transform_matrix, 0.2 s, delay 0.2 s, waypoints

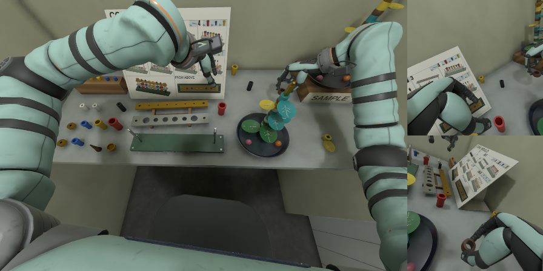R 575 -217 106, -23 19 -95, 64 77 -1, 11, tips 13 22 104, 13 54 105, 5 36 55. L 498 24 204, 0 -42 -91, -100 -1 0, 21, tips 13 -16 105, 13 -63 105, 5 -36 62. Base. Camera 181 9 465, 45 8 -89, 12 -99 -3
right matrix: -0.732 0.640 -0.234 0.575 0.612 0.769 0.188 -0.217 0.300 -0.006 -0.954 0.106; gripper: 0.011; thumb: 0.013 0.022 0.104; index: 0.013 0.054 0.105; middle: 0.005 0.036 0.055
left matrix: 0.007 -1.000 0.004 0.498 -0.906 -0.008 -0.422 0.024 0.422 -0.001 -0.906 0.204; gripper: 0.021; thumb: 0.013 -0.016 0.105; index: 0.013 -0.063 0.105; middle: 0.005 -0.036 0.062
base: 0.000 0.000 0.000

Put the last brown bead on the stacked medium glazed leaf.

right matrix: -0.726 0.645 -0.239 0.554 0.614 0.764 0.195 -0.204 0.309 -0.005 -0.951 0.159; gripper: 0.000; thumb: 0.014 0.031 0.102; index: 0.015 0.045 0.103; middle: 0.005 0.036 0.054
left matrix: 0.001 -1.000 -0.001 0.498 -0.910 -0.001 -0.414 0.025 0.414 0.002 -0.910 0.204; gripper: 0.022; index: 0.013 -0.062 0.105; middle: 0.005 -0.037 0.063
